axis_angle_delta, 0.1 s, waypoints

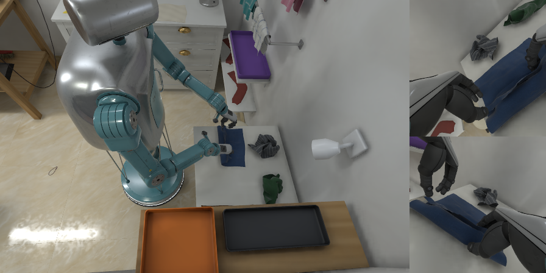R 455 -75 20, 5 26 -96, 100 -1 5, 24, tips 16 30 124, 21 67 126, 4 71 126. L 490 73 53, -10 0 -100, -100 0 10, 24, tips 15 -28 124, 21 -66 125, 4 -66 125. Base. Camera 239 -595 1079, 10 50 -86, 99 -7 8

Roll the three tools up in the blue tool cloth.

right position: -0.1 0.0 -0.2; rotation: -0.97 -0.21 0.10 0.4; gripper: 0.9; thumb: 0.0 1.3 -0.4; index: 0.0 -0.8 -0.2; middle: 0.0 -0.6 -0.2
left position: -0.6 -1.0 0.0; rotation: -0.88 -0.48 0.00 4.1; gripper: 6.0; thumb: 0.0 1.9 0.0; index: 0.0 -1.9 0.0; middle: 0.0 -1.9 0.0
base: 0.0 0.0 0.0
